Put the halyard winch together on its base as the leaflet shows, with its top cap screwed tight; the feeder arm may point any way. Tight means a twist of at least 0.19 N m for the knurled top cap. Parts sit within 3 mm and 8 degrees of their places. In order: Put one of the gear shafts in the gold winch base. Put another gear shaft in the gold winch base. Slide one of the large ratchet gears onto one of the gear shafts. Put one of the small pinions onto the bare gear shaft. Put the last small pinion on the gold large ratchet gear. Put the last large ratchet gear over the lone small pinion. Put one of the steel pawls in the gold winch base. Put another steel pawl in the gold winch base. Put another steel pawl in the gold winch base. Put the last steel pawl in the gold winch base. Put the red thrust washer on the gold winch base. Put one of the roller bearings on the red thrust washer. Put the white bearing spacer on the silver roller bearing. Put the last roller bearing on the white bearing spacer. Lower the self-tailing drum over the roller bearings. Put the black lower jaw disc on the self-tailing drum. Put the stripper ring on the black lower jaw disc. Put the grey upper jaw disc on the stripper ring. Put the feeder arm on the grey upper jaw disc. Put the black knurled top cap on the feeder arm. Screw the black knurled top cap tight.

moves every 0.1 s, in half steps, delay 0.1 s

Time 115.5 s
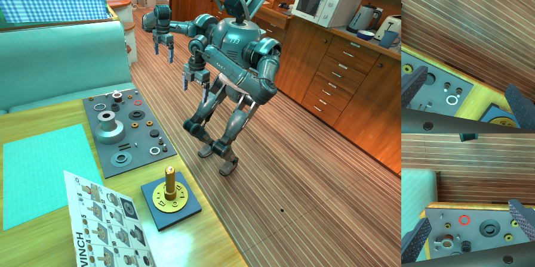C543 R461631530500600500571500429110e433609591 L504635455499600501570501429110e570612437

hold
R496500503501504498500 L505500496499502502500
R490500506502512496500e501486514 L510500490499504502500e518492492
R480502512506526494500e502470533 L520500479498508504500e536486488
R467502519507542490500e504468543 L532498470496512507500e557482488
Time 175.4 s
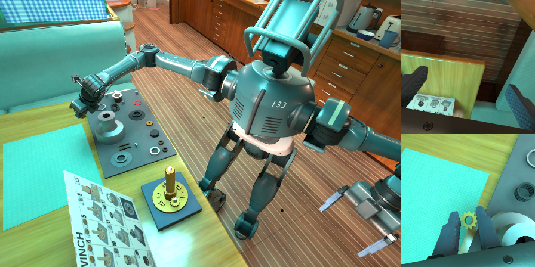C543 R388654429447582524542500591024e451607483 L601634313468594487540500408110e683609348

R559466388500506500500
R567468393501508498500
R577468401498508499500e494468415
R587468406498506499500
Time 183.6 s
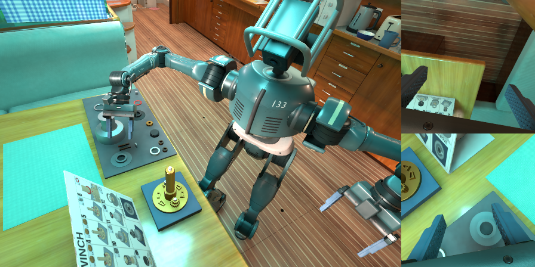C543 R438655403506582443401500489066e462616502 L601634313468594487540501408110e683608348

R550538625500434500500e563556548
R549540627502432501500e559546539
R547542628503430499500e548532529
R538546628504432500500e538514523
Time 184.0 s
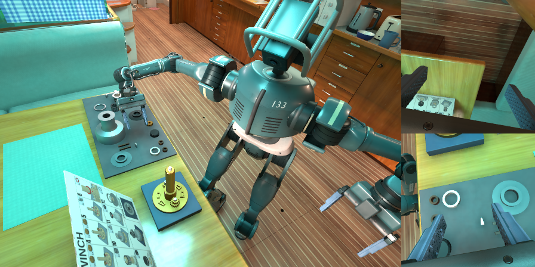C543 R448663431532581452418499443066e477628513 L601634313468594487540501408110e683608348

R525550625504432500500e523490520
R508554616504432502500e502458513
R492556603502436501500e481440501
R484552576504450500500e473452492
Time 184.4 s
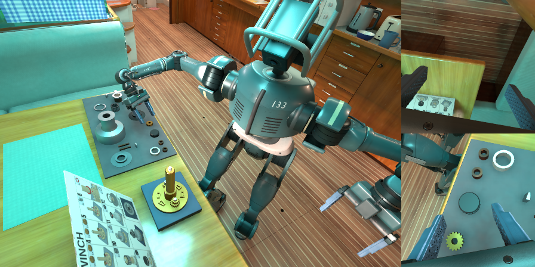C543 R452674456551582473454499411066e483627518 L601634313468594487540501408110e683609348

R487544545504470500500
R491528520502484501500
R496510507502494501500
hold
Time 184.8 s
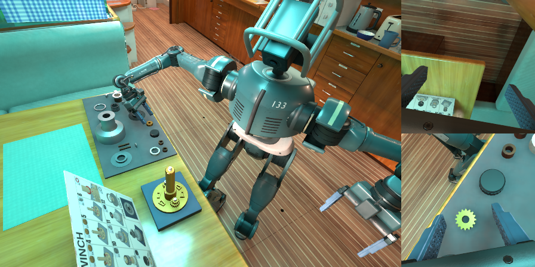C543 R450682465555582484473500404066e479620517 L601634313468594487540501408110e683609348

hold
R502508501500500500482
R504518505
R507528508
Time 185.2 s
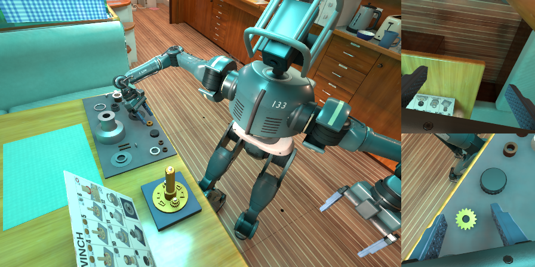C543 R450683465555582485473500404059e479620516 L602634313468594487540501408110e683609348

R508532511
R505530507
R501524503
R500512500
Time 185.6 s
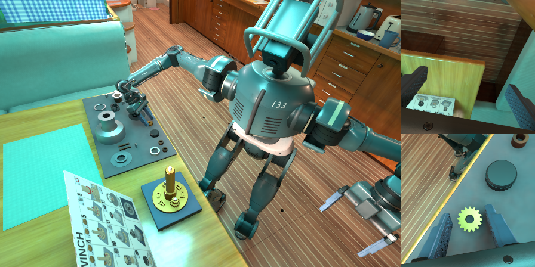C543 R451689467555582484473500404048e479620517 L602634313468594487540501408110e683609348

R500504500502500501460
R500500500502500501460
R500500500500500500460
hold
hold
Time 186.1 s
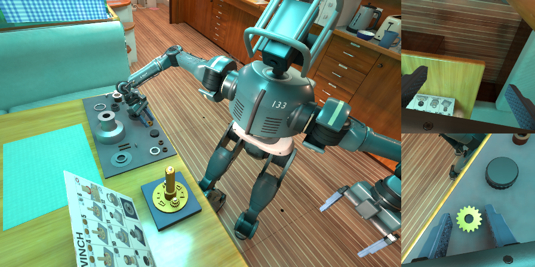C543 R451690467555582485473501404048e478620516 L601634313468594487540501408110e683609348

hold
R500500500500500500460
hold
hold
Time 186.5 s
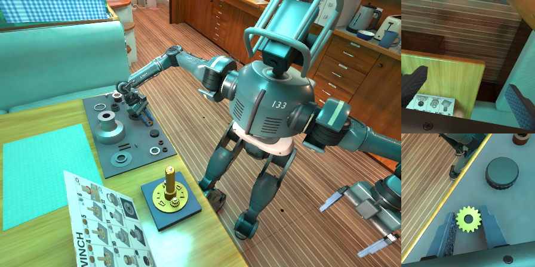C543 R451690467555582485473501404034e478620516 L602634313468594487540501408110e683609348

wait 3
R500482496
R505462487500504500500e511508506
R516446454500512500500
R526440419498520499500
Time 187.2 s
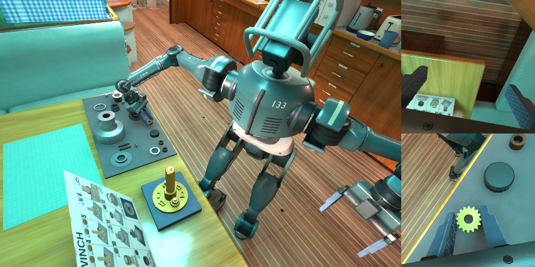C543 R452687465555582485472501404033e480621517 L601634313468594487540501408110e683608348

R536444392498524499500
R541452379498528499500e482498488
R542460373500530500500e470496479
R542466373498532499500e462492470
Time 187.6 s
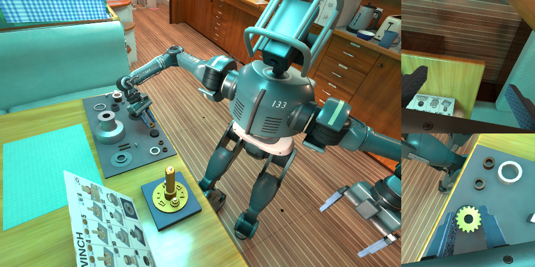C543 R459675444551582475456500410033e478620516 L602634313468594487540501408110e683608348

R542470368498532499500e451484460
R542474368498532499500e444476449
R542480368498532499500e439472437
R544484369497532501500
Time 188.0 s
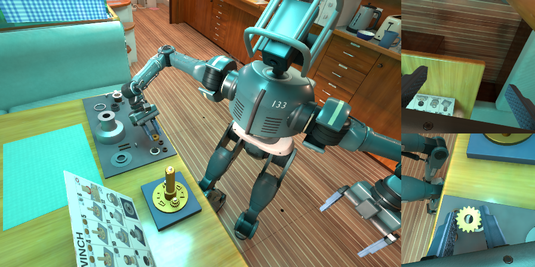C543 R468669416544582465437501423033e467617507 L601634313468594487540501408110e683608348

R542490368497530501500
R542496368497530501500
R542508377498528499500e447458380
R540516390498524499500
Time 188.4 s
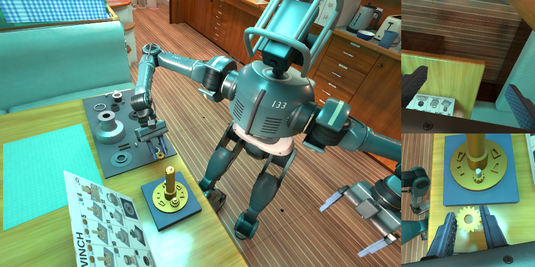C543 R478667388535582455421500439033e453609487 L601634313468594487540500408110e683609348

R525524420497518501500
R515528456
R505518482499504502500
R501506494
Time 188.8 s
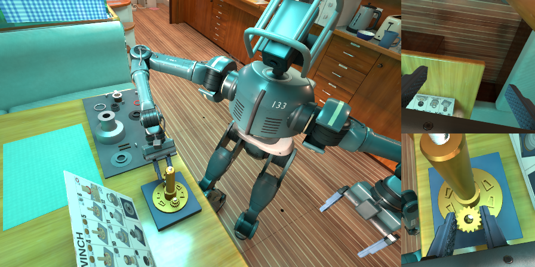C543 R484671371529582451414500450033e447604467 L602634313468594487540501408110e683609348

R499500497500500500500
R498500499
hold
hold
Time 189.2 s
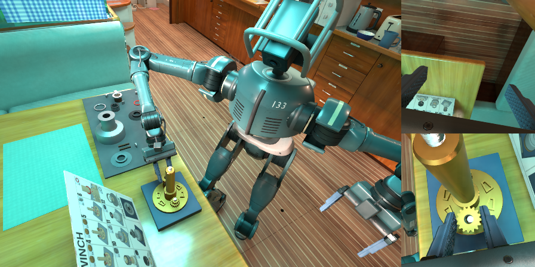C543 R484672370529582451413500450033e447604466 L601634313468594487540501408110e683609348

R500504500
R500508500
R501510498
R501510498
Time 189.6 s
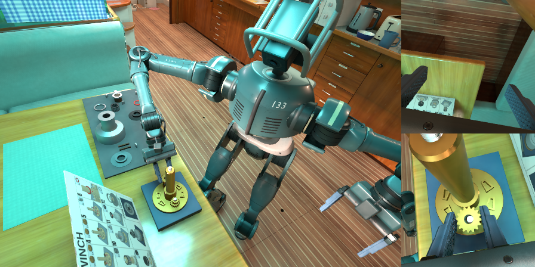C543 R484673370529582451413500450033e447604466 L601634313468594487540501408110e683609348

R500512500
R500512500
R500510500
R500510500
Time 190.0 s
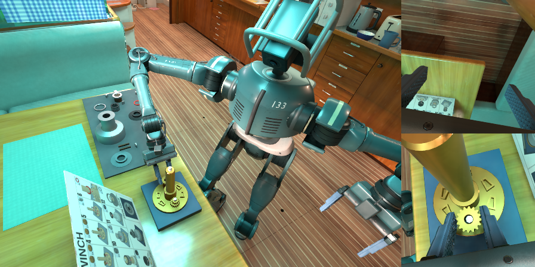C543 R485676370529582451413500450033e447605465 L601634313468594487540501408110e683609348

R499510502
R500512500
R500512500
R500510500
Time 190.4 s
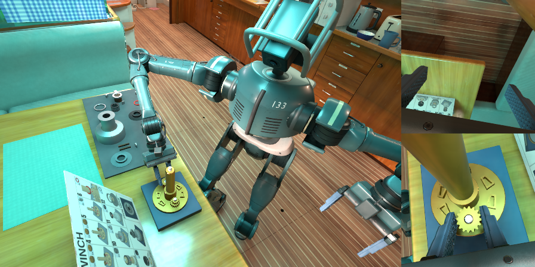C543 R485678370529582451413500450033e446606464 L602634313468594487540501408110e683609348

R500508500
R500510500
R500500500
hold
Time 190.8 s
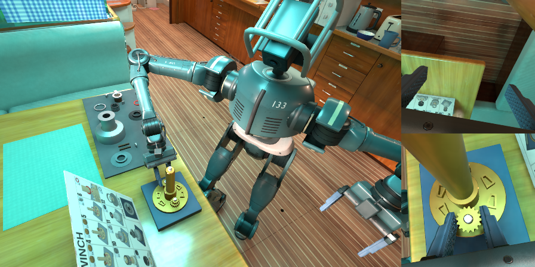C543 R485679370529582450413500450033e446606464 L602634313468594487540501408110e683609348

hold
hold
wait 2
R500500500500500500514
R499498502500500500509
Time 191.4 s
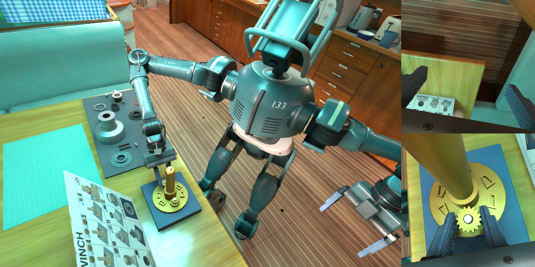C543 R485679370529582451413500450033e446606464 L602634313468594487540501408110e683609348

R495486509
R489472517
R479458530504506502500
R468454542509514505504
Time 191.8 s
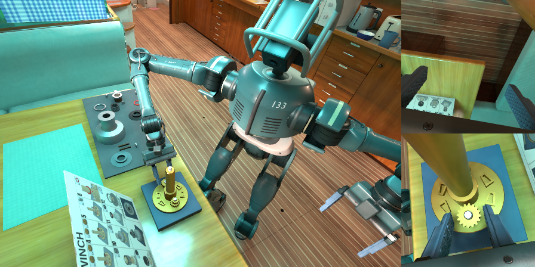C543 R483676372529582451413500450042e447606467 L601634313468594487540501408110e683609348

R446460548517530507500
R421472548527546508500
R403482540534554509500
R395490534535556507500e500478488
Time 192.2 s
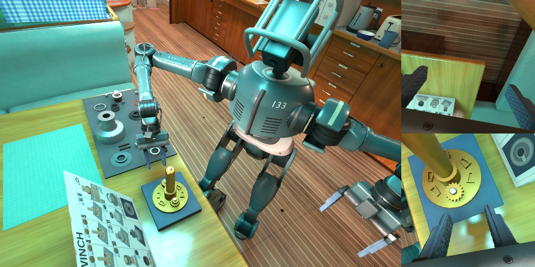C543 R472668382515589456405501469046e450605478 L602634313468594487540501408110e683609348

R400498532535556503500
R409502537537556499500
R430506549537556495500
R449506561536556492500
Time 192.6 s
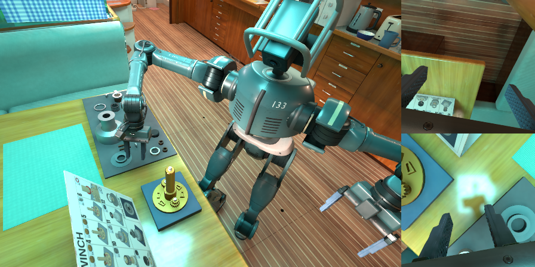C543 R451667389498598479401501510046e449601475 L602634313468594487540501408110e683609348

R471510578534554489500
R490516590533554486500
R501520598532556483500
R504526598529554480500
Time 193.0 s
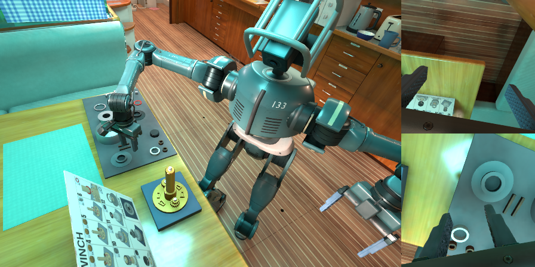C543 R444669405503600504413501550046e450602477 L601634313468594487540501408110e683609348

R499534586524552477500
R491540570521546477500
R489540544515530485500
R490536522507516492500
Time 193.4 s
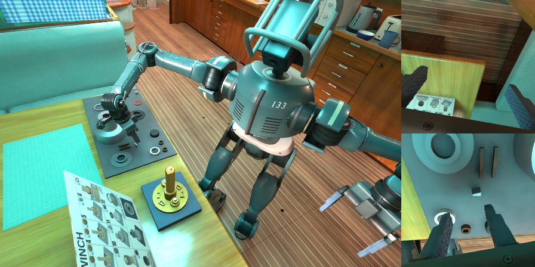C543 R443676424524596518439501579046e452607484 L601634313468594487540501408110e683609348

R494522506
hold
hold
R500500500
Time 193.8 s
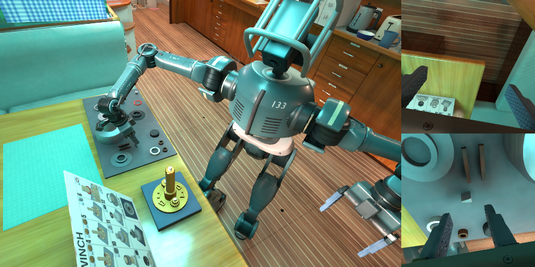C543 R442681426529594519444500583046e452608484 L602634313468594487540501408110e683609348

R500502500500500500482
R502510501
R504518502500502500500
R505530503
R507536504
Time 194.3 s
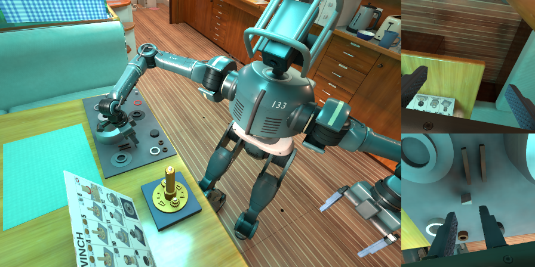C543 R442683427529594519445500583028e452608484 L602634313468594487540501408110e683609348

R505532503e497512496
R502524501e497512496
R500514500e496508498
R498504499500500500472
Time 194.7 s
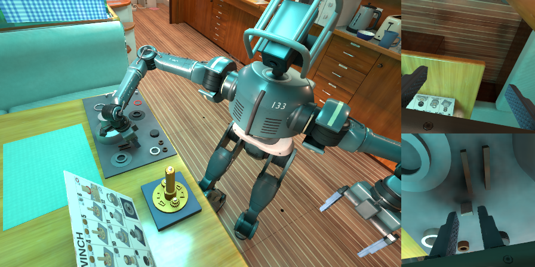C543 R444690427529594519445500584028e451610483 L602634313468594487540501408110e683610348

hold
hold
hold
hold
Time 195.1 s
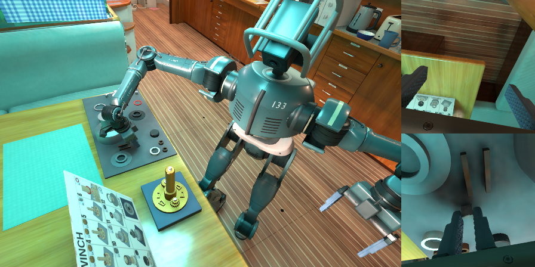C543 R443690427529594519445500584016e451610483 L601634313468594487540501408110e683609348

hold
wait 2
R501484498
R505464491
R514446466500496500500
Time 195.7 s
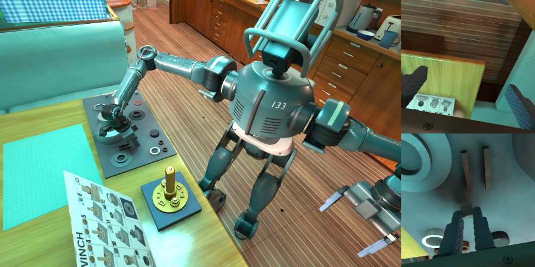C543 R444688427529594519445500584015e451610483 L601634313468594487540501408110e683609348

R527438437500492500500
R539438412502488501500
R544444399500486500500
R547454393501486498500
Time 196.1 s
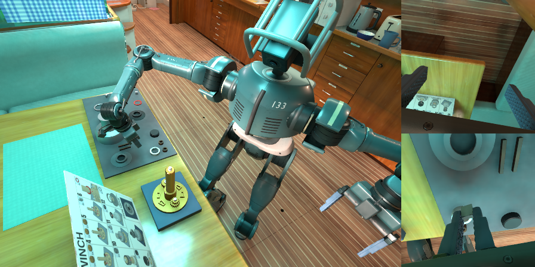C543 R450675412527594521440499580015e449607475 L602634313468594487540501408110e683609348

R550462391501486498500e489470391
R553468390500486500500e498470387
R554472388497486501500
R554480388498484499500
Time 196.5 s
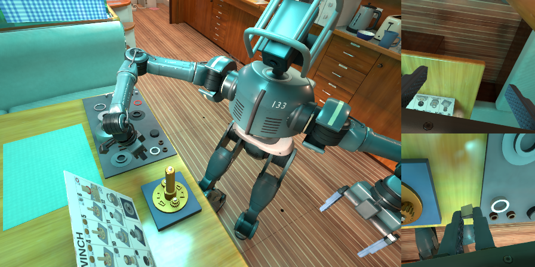C543 R461667388525594524431499573015e446600452 L602634313469594487540500408110e683609348

R557490387498484499500
R558504390500484500500
R559518396499486502500
R556542414497488501500
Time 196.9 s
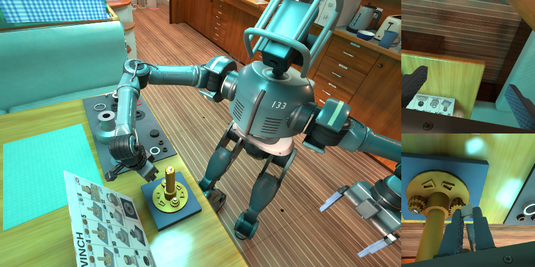C543 R474666364522594527423499564015e451599426 L602634313468594487540500408110e683609348

R549562440497490501500
R531560472
R515546494500498500500
R503524504
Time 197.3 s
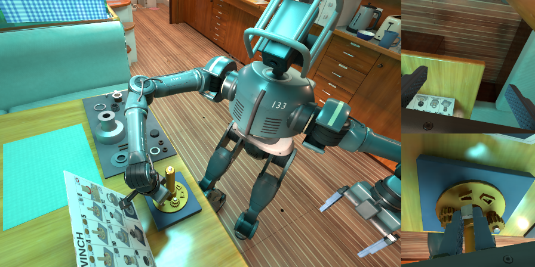C543 R483677354520594528420500559015e459606410 L602634313468594487540501408110e683609348

hold
hold
hold
R500502500
R500506500
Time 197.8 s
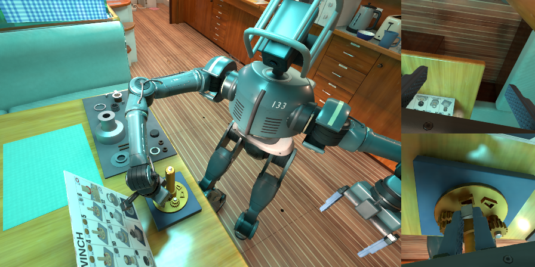C543 R483679354520594528419500559015e459607410 L601634313468594487540501408110e683609348

R499510502
R499510502
R500510500
R500510500
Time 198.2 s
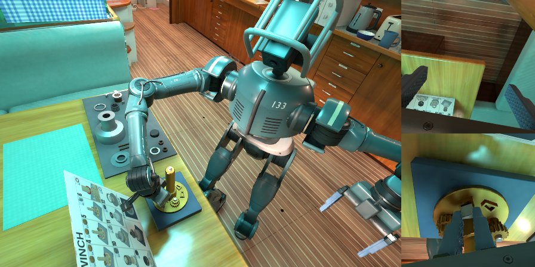C543 R483681354520594528419500559015e459608410 L602634313468594487540501408110e683609348

R500510500
R500510500
R500500500
hold
